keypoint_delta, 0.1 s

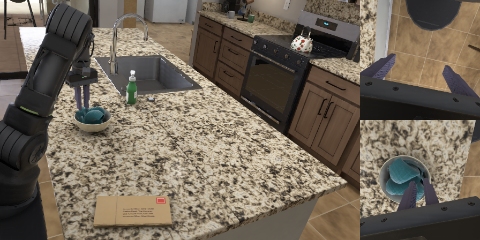R -315 575 1053, 0 100 0, -74 0 -68, 18. L -620 482 842, 0 100 0, -89 0 -46, 110. Camera 697, 6 49 87, 99 -13 0

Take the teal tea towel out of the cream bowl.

R500503500 L500500500500500500500500500
